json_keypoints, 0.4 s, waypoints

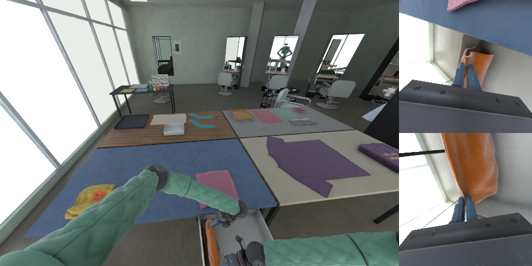R 312 -138 791, 1 71 -70, 0 -70 -71, 6. L 503 -137 792, 0 71 -71, 0 -71 -71, 8. Base. Head -7 33. Camera 150 -18 1695, 83 -10 -55, -12 -99 0
{"right": {"points": [311.7, -223.3, 876.0, 312.3, -129.0, 800.6, 312.3, -147.2, 782.3]}, "left": {"points": [503.2, -221.6, 876.8, 503.0, -146.7, 781.9, 503.0, -126.7, 802.0]}, "base": [0.0, 0.0, 0.000], "head": [-0.122, 0.575]}

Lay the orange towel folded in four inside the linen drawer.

{"right": {"points": [311.6, -238.6, 869.1, 311.8, -146.1, 791.5, 311.8, -165.7, 772.9]}, "left": {"points": [502.7, -237.2, 870.0, 502.8, -163.8, 774.2, 502.9, -145.3, 791.8]}, "base": [-0.5, 0.0, 0.000]}
